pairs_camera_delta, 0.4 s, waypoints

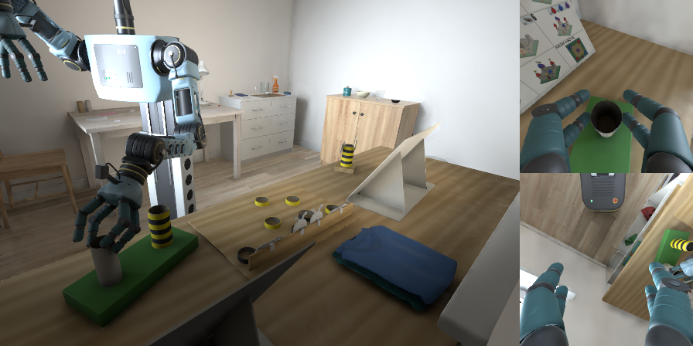R -599 -242 671, -3 92 39, 95 15 -28, 112, tips 19 -66 131, 19 66 131, -19 66 131, -19 -66 131. L -315 133 536, -22 86 -46, -96 -12 23, 43, tips 19 30 131, 19 -30 131, -19 -29 131, -19 30 131. Base. Camera 478, 3 -92 -39

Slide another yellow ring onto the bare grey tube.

R: position x=+0 y=+0 z=+0 rotation rx=-0.1 ry=+0.0 rz=+0.0 | L: position x=+0 y=+0 z=+0 grip=+9 thumb thumb_x=+0 thumb_y=+4 thumb_z=+0 index index_x=+0 index_y=-5 index_z=+0 middle middle_x=+0 middle_y=-5 middle_z=+0 ring ring_x=+0 ring_y=+5 ring_z=+0 | base forward=+0 left=+0 turn_left=+0.0
